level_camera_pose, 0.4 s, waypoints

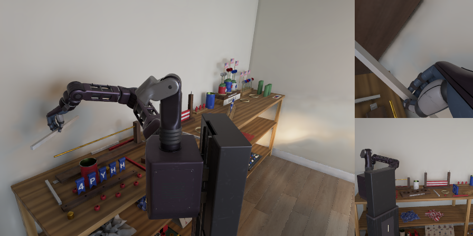R -506 419 883, -4 100 1, -100 -4 8, 8, tips 13 30 104, 18 50 106, 3 50 105, -11 49 102, -23 46 92. Base. Camera 701, 1 37 93, 100 -3 0
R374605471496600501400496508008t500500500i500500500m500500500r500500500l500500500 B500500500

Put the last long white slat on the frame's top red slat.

R373605470496600501400496508000t500515495i499491497m500497499r501497499 B474474481
